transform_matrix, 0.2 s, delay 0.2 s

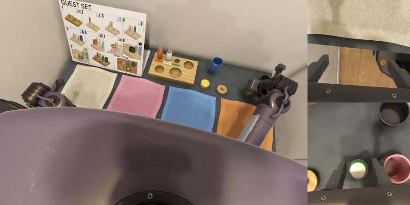R 538 -376 851, 43 -7 -90, -15 -99 0, 46. L 210 439 842, 0 0 -100, 0 -100 0, 110. Base. Head 14 68. Camera 108 14 1477, 36 9 -93, 24 -97 0
right matrix: 0.891 -0.149 0.428 0.538 -0.133 -0.989 -0.067 -0.376 0.433 0.002 -0.901 0.851; gripper: 0.046
left matrix: 1.000 0.001 0.004 0.210 0.001 -1.000 0.004 0.439 0.004 -0.004 -1.000 0.842; gripper: 0.110
base: 0.000 0.000 0.000
head: 0.246 1.184

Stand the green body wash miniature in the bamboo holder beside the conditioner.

right matrix: 0.891 -0.149 0.429 0.538 -0.134 -0.989 -0.067 -0.376 0.434 0.002 -0.901 0.851; gripper: 0.036
left matrix: 1.000 0.000 0.003 0.210 0.000 -1.000 0.003 0.439 0.003 -0.003 -1.000 0.842
